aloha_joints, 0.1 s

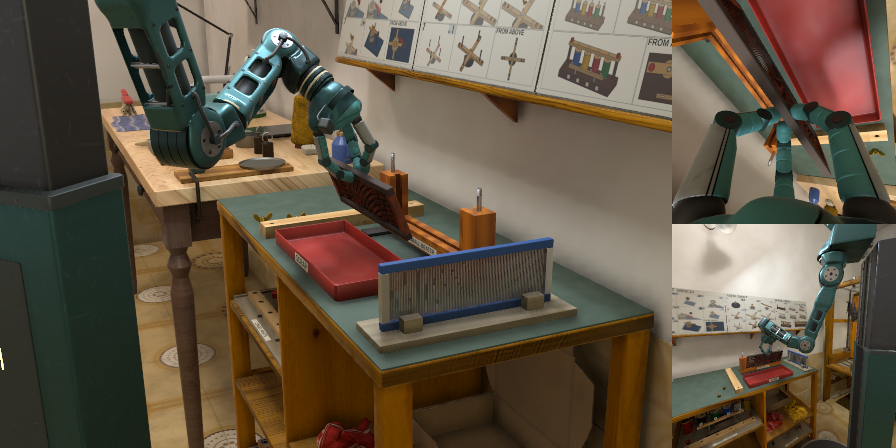R joints 1 13 108 -54 -102 -96, 483 -128 172, 28 -23 -93, 19 97 -18, 11, tips 0 -13 149, 15 9 152, -10 6 150. Torso joints 735. Base. Camera -702 -752 481, 83 47 -29, 48 -87 -3
[0.020, 0.220, 1.876, -0.946, -1.779, -1.676, 0.08, 0.000, -0.013, 0.149, 0.015, 0.009, 0.152, -0.010, 0.006, 0.150, 0.735, 0.000, 0.000, 0.000]

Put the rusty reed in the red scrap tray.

[0.003, 0.174, 1.827, -0.938, -1.729, -1.582, 0.00, 0.000, -0.009, 0.148, 0.002, 0.002, 0.145, -0.003, 0.002, 0.146, 0.735, 0.000, 0.000, 0.000]
